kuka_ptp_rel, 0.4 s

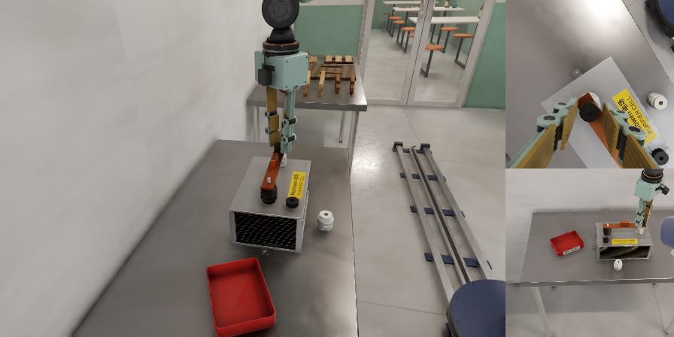R joints -6 44 86 0 50 137, 897 86 198, 0 0 -100, -75 66 0, 41. Torso joints 144. Camera 771 916 599, 21 -84 -51, -97 -22 -3

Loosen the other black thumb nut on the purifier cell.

PTP_REL {A1 -0.07, A2 -0.04, A3 0.08, A4 -0.10, A5 -0.09, A6 -29.49}
GRIP(19.1)
